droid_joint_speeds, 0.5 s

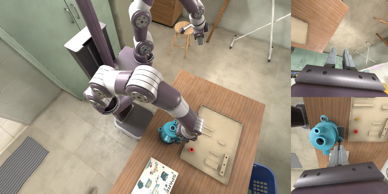R joints -9 28 25 87 0 39 87, 481 -119 272, 1 0 -100, 98 21 1, 5. L joints 42 -4 11 127 -1 19 -20, 328 429 420, 32 30 -90, -38 91 16, 24. Torso joints 812. Base. Camera 395 -318 1004, -25 37 -89, 86 51 -3

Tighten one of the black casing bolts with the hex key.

[0.01, 0.02, 0.00, -0.02, 0.01, 0.01, 2.20, 1.00, 0.00, 0.00, 0.00, 0.00, 0.00, 0.00, 0.00, 0.75, 0.000, 0.000, 0.000, 0.000]
